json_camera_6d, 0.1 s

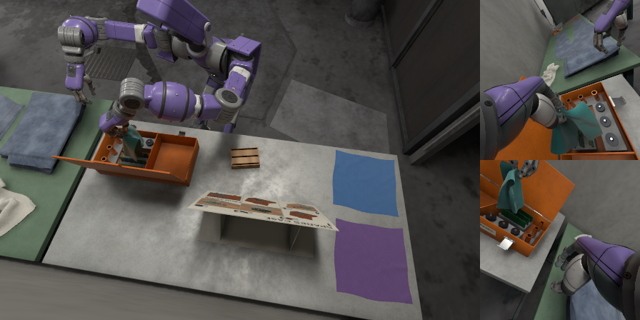R -615 -259 1033, 0 46 89, -21 87 -45, 30, tips 15 24 124, 24 69 125, 7 70 126, -10 40 66. L -414 -92 880, -3 47 88, 98 -14 11, 0, tips 15 -38 124, 23 -51 125, 6 -51 124, -10 -43 56. Base. Camera 955, 1 -46 -89
{"right": {"position": [-0.615, -0.259, 1.033], "rotation": [0.978, 0.188, -0.094, -0.210, 0.868, -0.450], "gripper": 0.030, "thumb": [0.015, 0.024, 0.124], "index": [0.024, 0.069, 0.125], "middle": [0.007, 0.070, 0.126], "ring": [-0.010, 0.040, 0.066]}, "left": {"position": [-0.414, -0.092, 0.880], "rotation": [-0.175, -0.869, 0.462, 0.984, -0.142, 0.105], "gripper": 0.000, "thumb": [0.015, -0.038, 0.124], "index": [0.023, -0.051, 0.125], "middle": [0.006, -0.051, 0.124], "ring": [-0.010, -0.043, 0.056]}, "base": [0.000, 0.000, 0.000]}

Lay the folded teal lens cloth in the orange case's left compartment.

{"right": {"position": [-0.615, -0.259, 1.033], "rotation": [0.978, 0.188, -0.095, -0.210, 0.868, -0.450], "gripper": 0.030, "thumb": [0.015, 0.024, 0.124], "index": [0.024, 0.070, 0.125], "middle": [0.006, 0.071, 0.126], "ring": [-0.010, 0.040, 0.065]}, "left": {"position": [-0.414, -0.095, 0.882], "rotation": [-0.036, -0.885, 0.465, 0.999, -0.022, 0.036], "gripper": 0.000, "thumb": [0.019, -0.070, 0.108], "index": [0.019, -0.034, 0.117], "middle": [0.005, -0.037, 0.116], "ring": [-0.010, -0.042, 0.056]}, "base": [0.000, 0.000, 0.000]}
